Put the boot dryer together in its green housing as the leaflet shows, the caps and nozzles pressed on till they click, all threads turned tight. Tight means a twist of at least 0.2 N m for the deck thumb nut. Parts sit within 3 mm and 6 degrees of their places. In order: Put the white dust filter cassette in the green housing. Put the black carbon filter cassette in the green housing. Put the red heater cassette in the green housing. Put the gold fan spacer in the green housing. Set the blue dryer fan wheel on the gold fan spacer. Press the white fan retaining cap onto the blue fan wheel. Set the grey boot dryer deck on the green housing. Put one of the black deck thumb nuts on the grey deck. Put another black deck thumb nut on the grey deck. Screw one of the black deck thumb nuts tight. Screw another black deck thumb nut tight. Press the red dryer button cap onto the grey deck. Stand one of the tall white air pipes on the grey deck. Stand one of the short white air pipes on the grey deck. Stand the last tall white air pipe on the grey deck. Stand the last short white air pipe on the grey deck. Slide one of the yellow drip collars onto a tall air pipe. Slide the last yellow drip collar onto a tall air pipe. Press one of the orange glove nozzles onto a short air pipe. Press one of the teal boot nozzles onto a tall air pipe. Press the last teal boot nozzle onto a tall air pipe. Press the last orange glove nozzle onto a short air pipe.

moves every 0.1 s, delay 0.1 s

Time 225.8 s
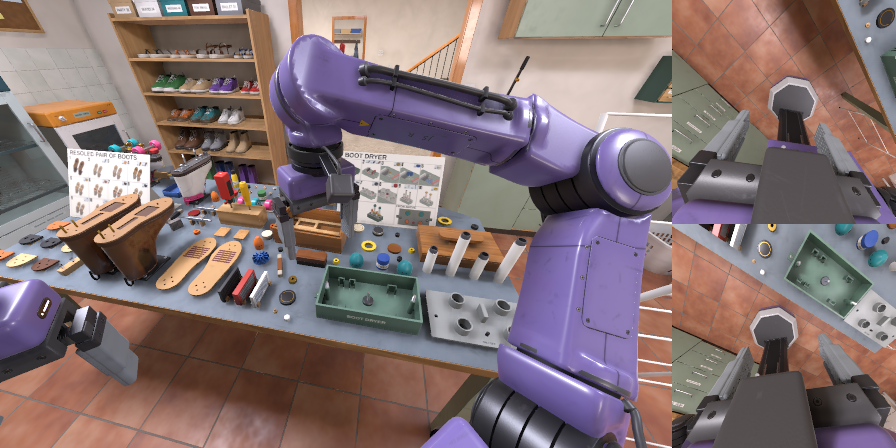C536 R494565322500600500586500550094e574531311 L434570270500600500586500550094e388534202

R500474500e500474500 L500474500e500474500
R500473500e500474500 L500473500e500473500
R500475500e500474501 L500474500e500474500
R500474500e500474500 L500474500e500474500
R500475500e500474500 L500475500e500474500
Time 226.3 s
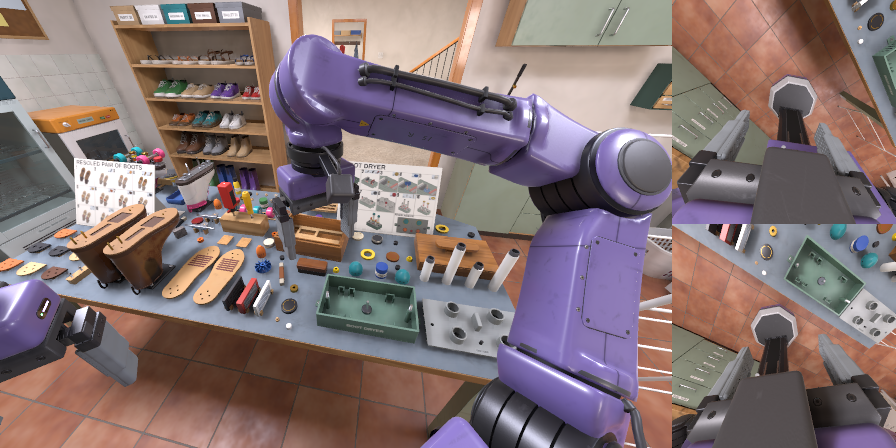C536 R494565322500600500586500550094e574531311 L434570270500600500586500550094e388534202

R500474500e501474500 L500475500e500474500
R500474499e500474500 L500474500e500474500
R500474499e500474500 L500474500e500474500
R500474500e500474500 L500474500e500474500
R500474500e500474500 L500474500e500474500
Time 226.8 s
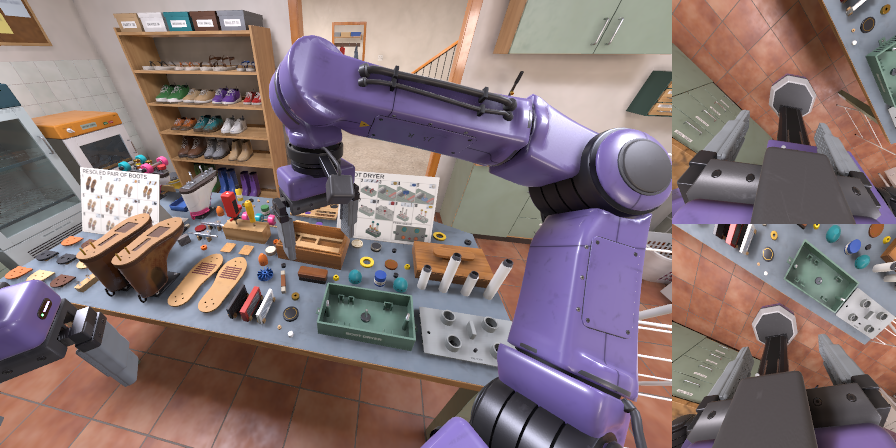C536 R494565322500600500586500550094e574531311 L434571270500600500586500550094e388534202

R500476500e501475501 L500476500e499475500
R500480500e501477502 L500479500e498476500
R500485500e502482503 L500485500e498481500
hold
R501496500 L500497500
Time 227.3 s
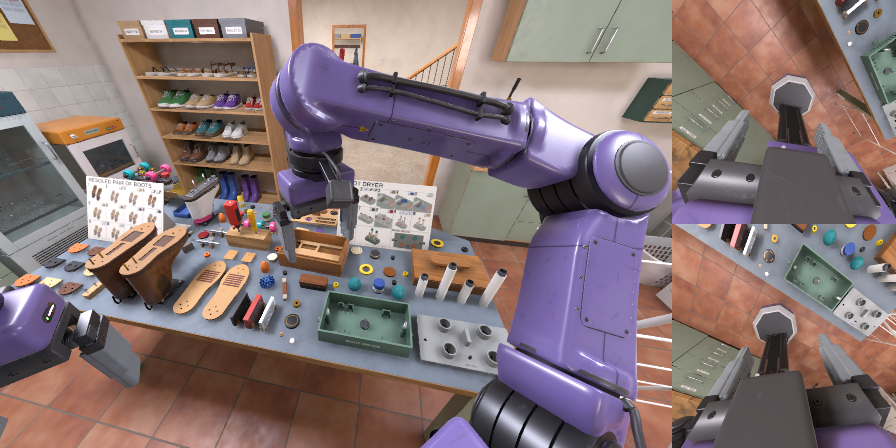C536 R494567322500600500586500550094e575532312 L434572270500600500586500550094e388535202

hold
hold
R500499500 B500500498
B502500491
B505500479
L501499501 B508500466
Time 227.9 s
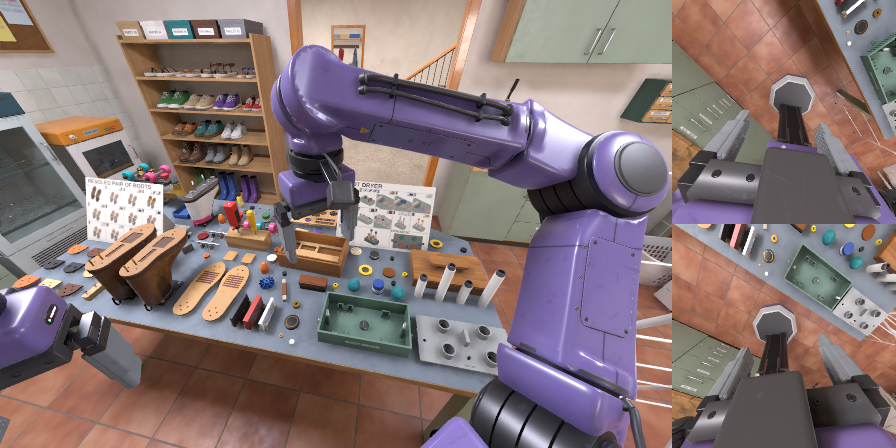C536 R494567322500600500586500550094e575532312 L434572270500600500586500550094e388534203

B510500454
R502500502 B512499444
R502500501 B514499435
B515499429
L501500501 B516499424
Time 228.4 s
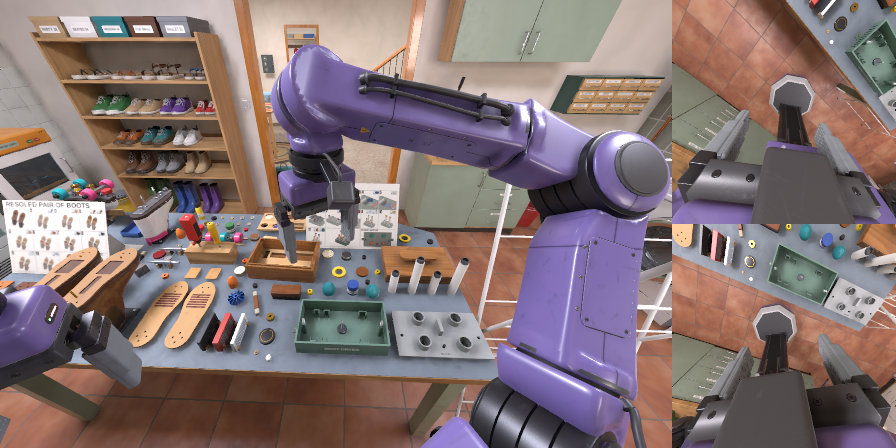C536 R494566322500600500586500550094e575532312 L434572270500600500586500550094e388534202

B517499420
B518499419
R501500501 B518499420
B517499422
B516499427
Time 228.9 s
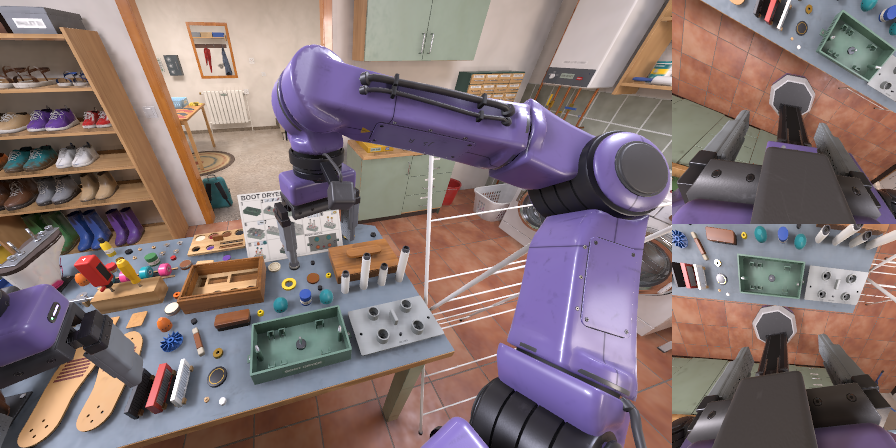C536 R494567322500600500586500550094e578532311 L434572271500600500586500550094e387534206

B515499434
B513499443
B510499453
R499499499 B507499464
L500499497 B505500476
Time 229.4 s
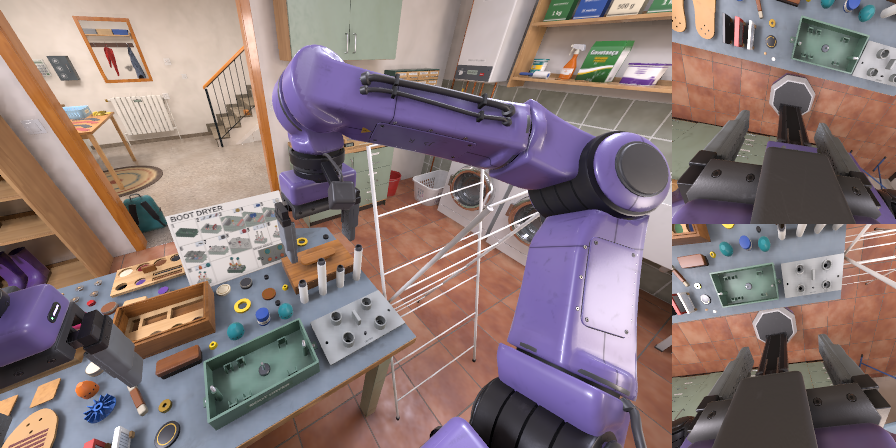C536 R494567322500600500586500550094e575532312 L434572271500600500586500550094e388534202

R499499498 L500499497 B503500489
L499500497
hold
hold
hold
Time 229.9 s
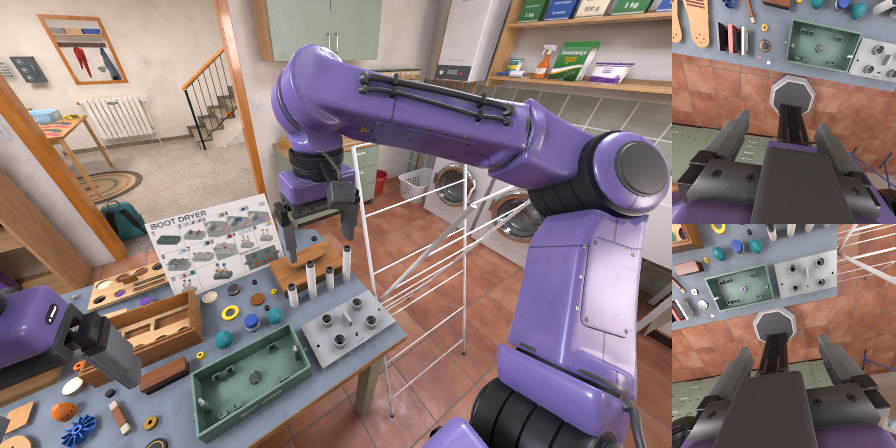C536 R494566322500600500586500550094e575532312 L434572270500600500586500550094e388534202

hold
hold
L499501501
L495503505502498501500
L490508512504495502500
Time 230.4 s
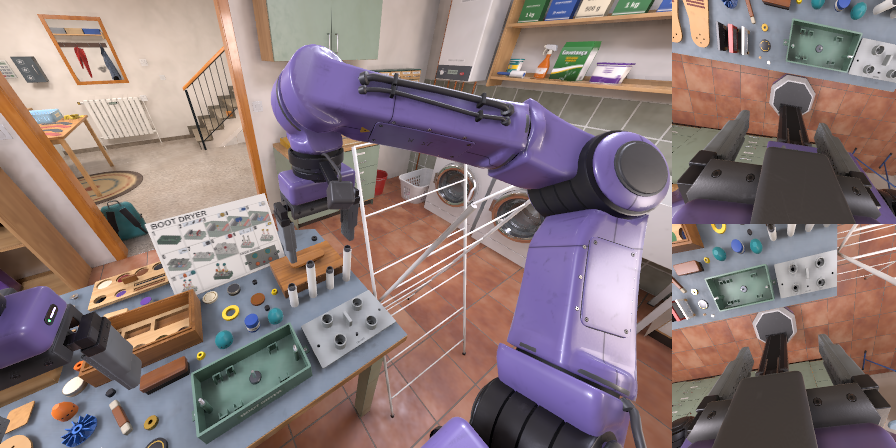C536 R494566322500600500586500550094e575532312 L434572270500600500586500550094e388534202

L483514520507491503500
L476520528509488503500
L468525535512485504500
L461531541515482505500e491512501
L455536545518480505500e491513500
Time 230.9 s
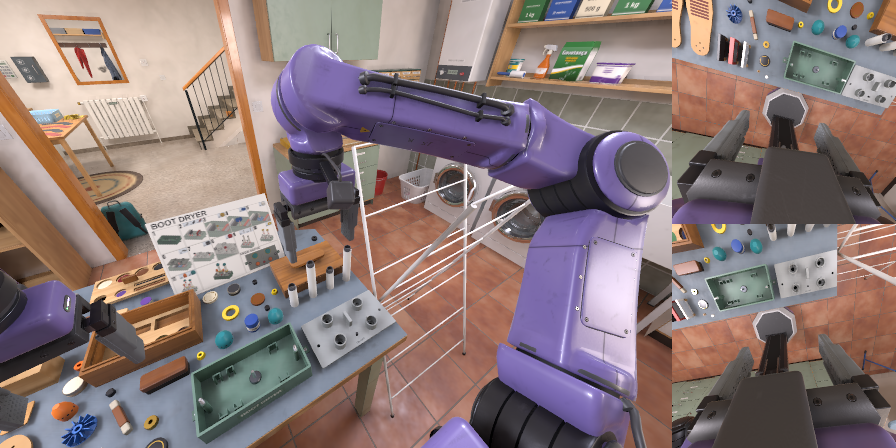C536 R494566322500600500586500550094e575532312 L425580281495599511578497563094e385538203

L451541547520479505500e489516500
L448545548522479504500e488520500
L448550547524480503500e487523499
L451554544526481501500e487525498
L457557539527483498500e486526496
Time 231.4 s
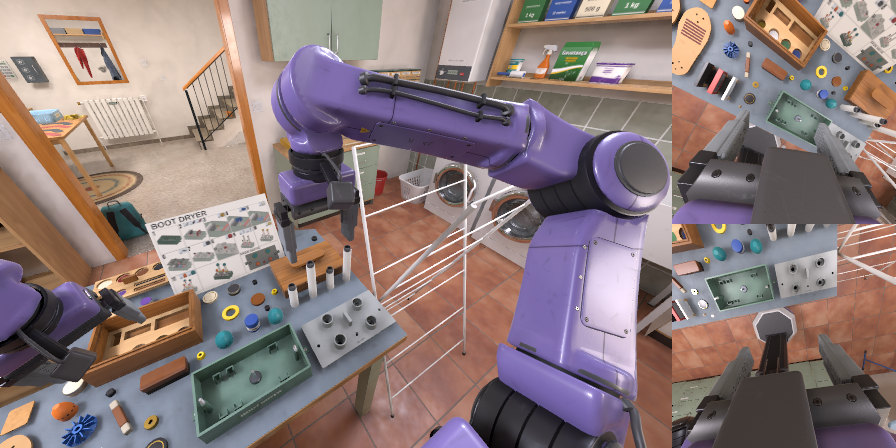C536 R494566322500600500586500550094e575532312 L404598300482592536557480580094e380546204

L467554534528487494500e487527494
L482539533531492491500e489525491
L500516534535498487500e491522487
L518493534538505484500e493517484
L532475532537513484500e497508488
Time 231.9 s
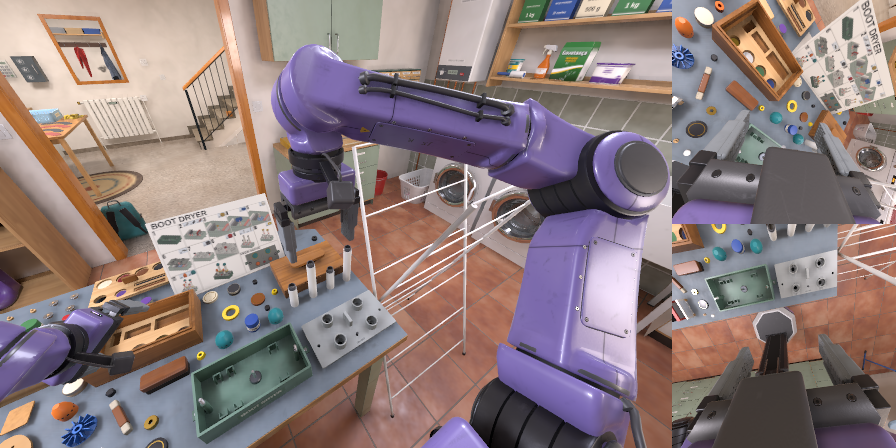C536 R494566322500600500586500550094e575532312 L394614314482574564542446573094e377554202

L541467526533522488500e502496494
L548470517525529494500e506485500
L551483504514534498500e509478504
L550502488502537501500e510475505
L542520472491537504500e512474506
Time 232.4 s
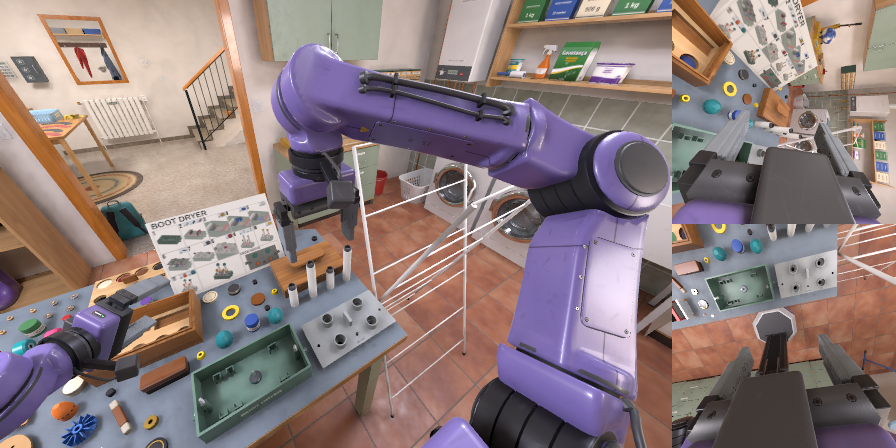C536 R494566322500600500586500550094e575532312 L410604324516541590546416531094e377552200

L529535457481534507500e513475504
L512546446473529511500e514475502
L493551439467522515500e514476501
L475550435464516519500e514477501
L460546434464510522500e514478501
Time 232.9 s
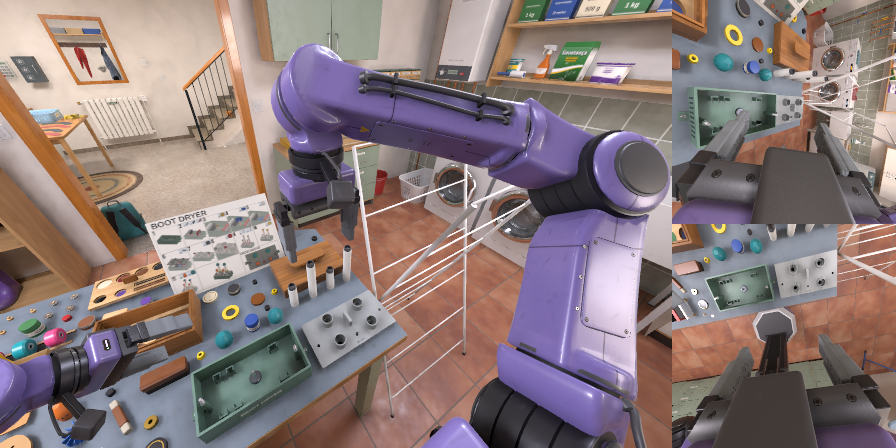C536 R494566322500600500586500550094e575532312 L421617308547563562565428524094e382542201

L450538436465505524500e514480501
L444529440468501525500e514482501
L442519446472498525500e513484500
L444510453476497524500e511486500
L451504461481496521500e510488501
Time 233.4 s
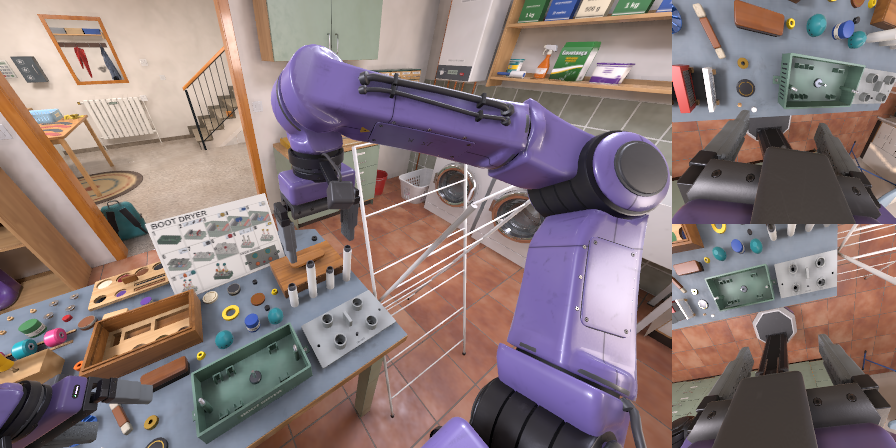C536 R494566322500600500586500550094e575532312 L400633280521596517585473545094e388534200

L460500470485496517500e508491501
L471499479490497513500e506493501
L482498488493498508500e504496502
L491499494
hold
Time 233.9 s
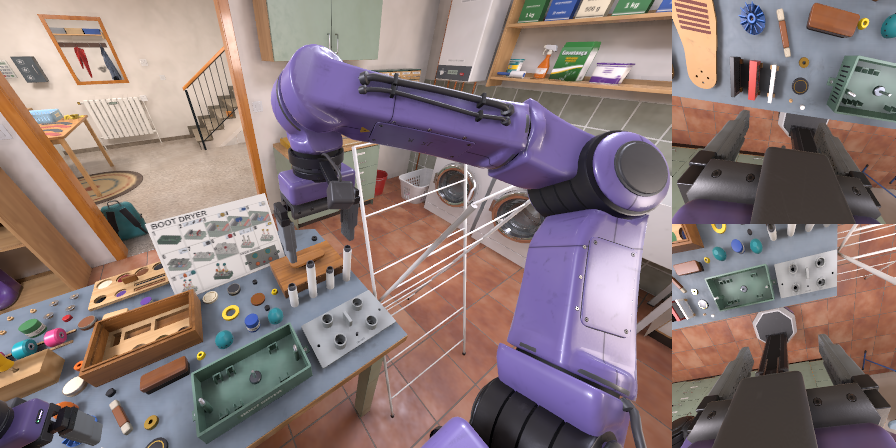C536 R494566322500600500586500550094e575532312 L386634270501600501586499551094e390532200

hold
hold
L493507500500500500460
L486517500500500500460
L481534500500500500460
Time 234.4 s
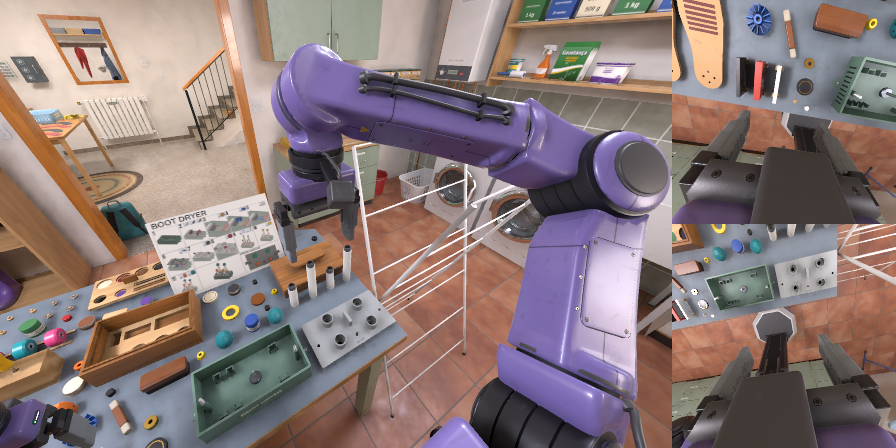C536 R494566322500600500586500550094e575532312 L384635269500600500586500551076e390532200

L482548501501500500471e483522519
L486559500e482526525
L490562500e483529528
L494559500e486528529
L498553500e489526527
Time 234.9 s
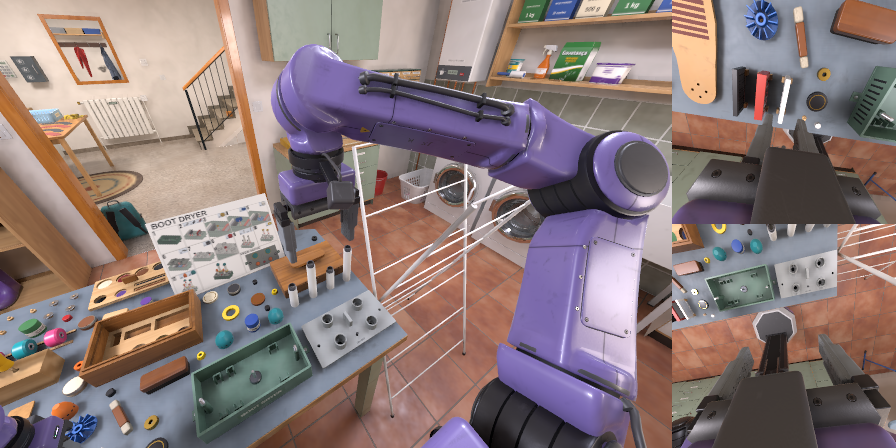C536 R494566322500600500586500550094e575532312 L378656269501600500586500551032e384540209

L499541500e493521521
L500530500501499501500e495516515
L500516500e498509509
hold
L500502500
